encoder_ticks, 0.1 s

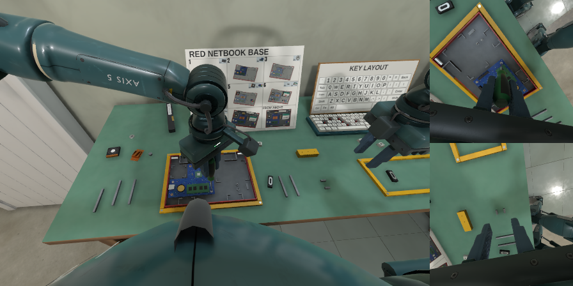R joints 83 91 -75 124 -86 96 -57, 325 -393 975, 0 0 -100, -100 0 0, 34. L joints 108 12 -104 111 -77 74 -47, 338 -15 952, 0 0 -100, -62 79 0, 22. Torso joints 372. Base. Head -5 48. Camera 108 -7 1298, 67 -6 -74, -9 -100 0
2988,3086,1192,3460,1071,3138,1398,34,3276,2189,861,3315,1171,2892,1512,22,372,0,0,2048,1992,2594

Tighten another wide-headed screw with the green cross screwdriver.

2987,3086,1191,3460,1071,3137,1398,34,3247,2193,885,3310,1152,2918,1175,0,372,0,0,2048,1993,2593
